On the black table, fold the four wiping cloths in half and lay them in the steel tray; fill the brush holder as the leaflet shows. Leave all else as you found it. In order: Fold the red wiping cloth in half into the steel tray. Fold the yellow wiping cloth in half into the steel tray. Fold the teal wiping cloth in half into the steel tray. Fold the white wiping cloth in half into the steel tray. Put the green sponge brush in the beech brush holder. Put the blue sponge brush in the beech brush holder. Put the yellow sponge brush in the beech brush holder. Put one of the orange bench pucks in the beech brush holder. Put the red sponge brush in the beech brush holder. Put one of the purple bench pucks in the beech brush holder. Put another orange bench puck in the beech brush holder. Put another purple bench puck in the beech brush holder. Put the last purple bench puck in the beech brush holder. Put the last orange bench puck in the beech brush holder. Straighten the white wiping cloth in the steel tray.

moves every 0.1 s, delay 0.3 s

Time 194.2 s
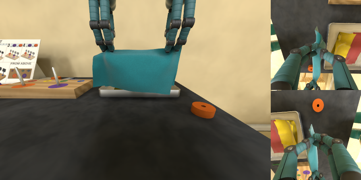C520 R522492314500600497496497400000t500488644i512500642m488497645e591449294 L478490318499600499504501600000t500507643i512500643m488497644e410447298 E500520

hold
R501499507502500500500 L501499506502500500500
R502498515504500500500 L503498513504500500500
R504497523506500500500 L504497520505500500500
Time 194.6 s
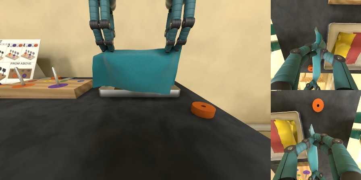C520 R522492314500600497496497400000t500488644i512500642m488497645e591449294 L478490318499600499504501600000t500507643i512500643m488497644e410447298 E500520

R505496529507499500500 L505497526507499500500m500514493
R506496532508499500500 L506497529508499500500
R505496532509499500500 L506496529508499499500
R505496532509499500500 L506496528508500499500
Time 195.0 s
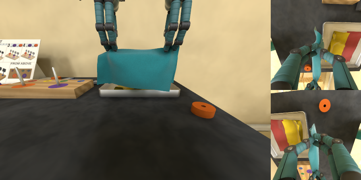C520 R523491322500600504496504400000t500488644i512500642m488497645e591448294 L480489325500600505504495600000t500507643i512500643m488497644e412447298 E500520

R505496532509500500500 L506497528509500500500
R505497532509500500500e497497501 L506497528509499500500
R504498532509499499500e497498501 L505497529508499500500
R503498532509499500500e496500502 L504499530508500500500
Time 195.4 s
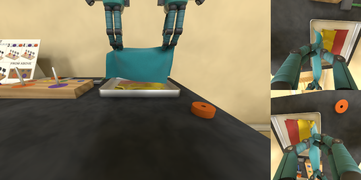C520 R526490336500599516498516401000t500488644i512500642m488497645e591449294 L483488337500599517503483599000t500507643i512500643m488497644e416446299 E500520

R502500532509500500500e496502502 L503500531509500499500
R502501532509500500500t500519490e494501503 L502501531509500499500
R501502532509500500500 L501503531509500500500
R500503532509500500500 L501504532509500500500
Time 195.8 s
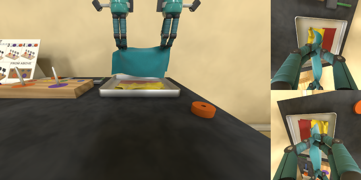C520 R525491352500596529499529404000t500488643i512501642m488498645e587450297 L482489352500596529501471596000t500507643i512500643m488497644e418448302 E500520

R500503533508500500500 L501503532509500500500
R500503533509500500500 L500503532509500500500
R500503532509500500500 L500503532509501500500
R500504532509500500500 L501504532509501500500
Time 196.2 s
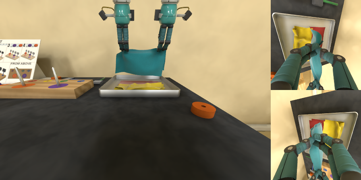C520 R528490365501591541498541409000t500488643i512501642m488498645e586450296 L485488365501591541501459591000t500507643i512501643m488497644e424447302 E500520

R500505532509500500500 L501505532509500500500
R500508531509500500500 L501507531509500500500m500514493
R500510530509500500500 L500509530509500500500
R500512530508500500500 L500512529508500500500
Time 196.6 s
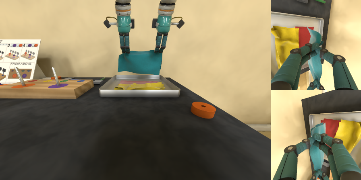C520 R528492380501585552499552415000t500488643i512501642m488498646e582452298 L486490380501585552502448585000t500507643i512501643m488497644e428450303 E500520

R500512528508500500500 L500513528508500500500
R500512522507500500500 L500511523507500500500
R500509516505500500500 L501509515505501500500
R500504508 L501505507
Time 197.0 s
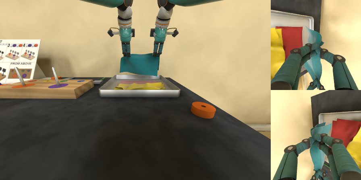C520 R529496394501578562499562422000t500489643i512501642m488498646e577457300 L486494393501578562501438578000t500507643i512501643m488497644e434454304 E500520

R500501502501500500500
R500500500
hold
hold
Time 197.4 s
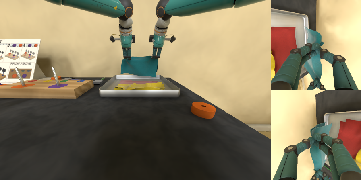C520 R529499399501575567499567425000t500489643i512501642m488498646e573460301 L486498399501575567502433575000t500507643i512501643m488497644e437458304 E500520

hold
hold
hold
hold
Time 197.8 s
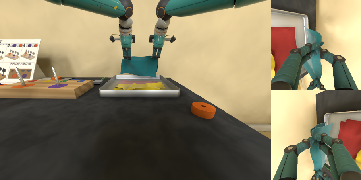C520 R529499400501574567499567426000t500489643i512501642m488498646e573460301 L486497399501575567502433575000t500507643i512501643m488497644e437458304 E500520

hold
hold
hold
hold
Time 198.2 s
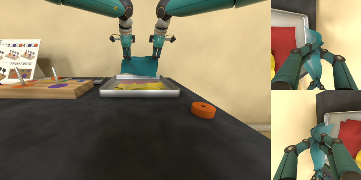C520 R529499399501574567499567426000t500489643i512501642m488498646e573460301 L486497399501575567502433575000t500507643i512501643m488497644e437458304 E500520

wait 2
R500502498 L500502499
R500505497 L500505497
R500509495 L500509495
R500510494 L500510494501500499500
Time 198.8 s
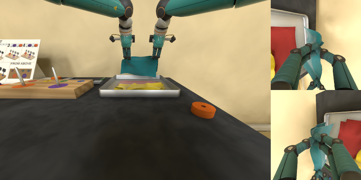C520 R529499399501574567499567426000t500489643i512501642m488498646e574460301 L486498399501575567502433575000t500507643i512501643m488497644e437458304 E500520

R501511493 L500511493
R501511493e508501498 L500511493
R500511492 L500511493499499500500
R500510492 L500511492
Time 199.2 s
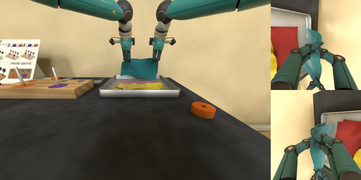C520 R529503397501574567499567426000t500489643i512501642m488498646e575462301 L486501397501574567501433574000t500507643i512501643m488497644e435459304 E500520

R500510492499500500500 L500510492499500500500
R500511492 L500511492
R500510493499500500500 L500511492
R500511492 L500511492499500500500
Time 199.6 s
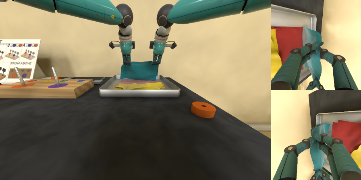C520 R526510395501574567499567426000t500489643i512501642m488498646e577465302 L483508395500575567500433575000t500507643i512501643m488497644e430463305 E500520

R500510492499500500500 L499510492
R500510492 L500510492499500500500
R500510492498500500500 L500510492498500500500
R500511491 L500510492
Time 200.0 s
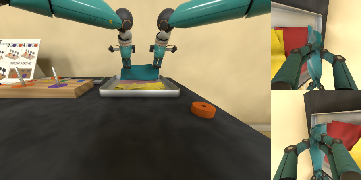C520 R526515392501575566499566425000t500489643i512501642m488498646e579467302 L483513391500575566500434575000t500507643i512501643m488497644e427465305 E500520

R500510491498500500500 L500510491499500500500
R500510491498500500500 L499510491498500500500
R500509492498500500500 L499509491497500500500e496500499
R500509491498500500500 L500509491e497499499
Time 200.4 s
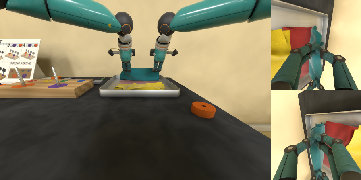C520 R526519388501577564499564423000t500489643i512501642m488498646e581469301 L483517388500576564500436576000t500507643i512501643m488497644e425467305 E500520

R500509491497500500500 L501509491498500500500
R500509491497500500500 L500510490497500500500
R500510490497500500500 L500509490497500500500
R500508491497500500500 L500508491497500500500
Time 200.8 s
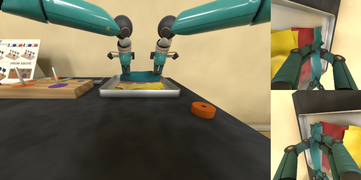C520 R529521382501579561499561421000t500489643i512501642m488498646e585468298 L485520382501579562501438579000t500507643i512501643m488497644e425466304 E500520

R500506493 L500507493497500500500
R500505495499500500500 L500505495
R500503497499500500500 L500503497
hold
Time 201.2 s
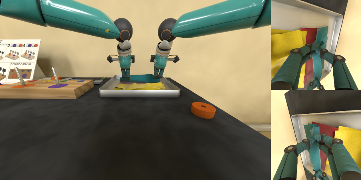C520 R529525378501581558499558419000t500489643i512501642m488498646e586469298 L486523378501581558501442581000t500507643i512501643m488497644e424467303 E500520

hold
hold
R500500498499500500500 L500500498499500500500
R500501495498500500500 L500500495497500500500
R500502492496500500500 L499501492496501500500
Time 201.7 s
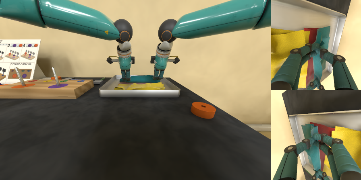C520 R529526377501582557499557418000t500489643i512501642m488498646e586470297 L486524377501582558501442582000t500507643i512501643m488497644e424468303 E500520

R500502490495500501500 L499501490495501500500
R499501490495500501500 L500502489494500500500
R500502490494500500500 L501502490495500500500
R500502492495500500500 L500502492496500500500
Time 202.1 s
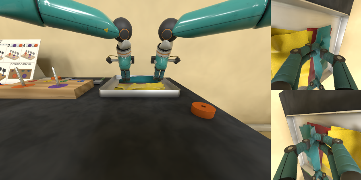C520 R529527374501584554499554416000t500489643i512501642m488498646e586469297 L485525374501584554501446584000t500507643i512501643m488497644e424467303 E500520

R500501494497500500500 L499501494496500500500
hold
L500500499
hold
